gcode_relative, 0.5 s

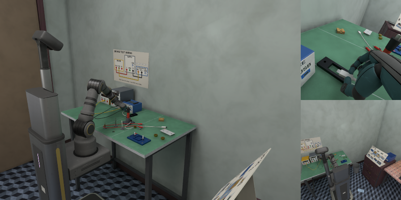R 505 126 41, 45 -1 -89, -4 -100 -1, 3, tips 15 27 90, 16 48 92, 6 38 53. Base. Camera -567 -1083 649, 71 63 -30, 67 -74 2

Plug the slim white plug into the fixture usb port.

G91 G1 X-2.5 Y17.9 Z-11.4 A0.1 B0.0 C0.3 S0.5
M100 (thumb) -0.2 -4.8 2.9
M100 (index) -1.1 4.4 3.1
